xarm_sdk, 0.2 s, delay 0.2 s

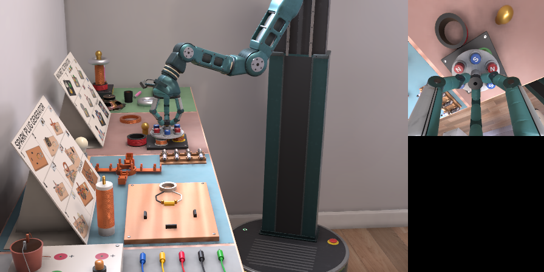R 412 -378 880, 0 0 -100, -78 63 -1, 22, tips 0 -21 150, 16 9 150, -16 9 150. Base. Camera 2236 277 1470, -91 -26 -31, -28 96 1
arm.set_servo_cartesian([411.5, -378.3, 880.5, -179.7, 0.0, -128.7])
arm.set_gripper_position(127)
arm.move_thumb(0.0, -20.7, 150.3)
arm.move_index(16.1, 9.3, 150.4)
arm.move_middle(-16.2, 9.3, 150.0)
base.move(0.0, 0.0, 0.0)

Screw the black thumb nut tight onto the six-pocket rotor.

arm.set_servo_cartesian([411.7, -379.6, 882.3, -180.0, -0.1, -128.4])
arm.set_gripper_position(53)
arm.move_thumb(0.0, -19.3, 149.4)
arm.move_index(13.7, 7.8, 148.9)
arm.move_middle(-13.7, 7.8, 148.5)
